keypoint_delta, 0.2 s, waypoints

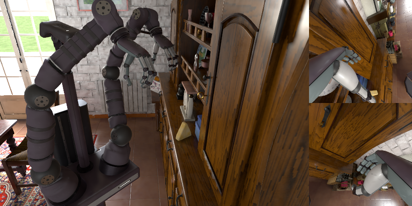R -59 244 650, -3 98 -18, 96 -2 -28, 43, tips 15 12 140, 21 71 141, 4 71 141, -12 71 136, -27 72 121. L 35 277 992, 0 100 0, -68 0 73, 114, tips 15 24 137, 21 -109 141, 4 -109 141, -13 -110 136, -28 -111 118. Camera 1807, 0 44 90, 100 0 0

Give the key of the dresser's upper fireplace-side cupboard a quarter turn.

R513514525501498475515498498t500495500i500499500m500499500r500497500l500499500 L499512520500499500500500501
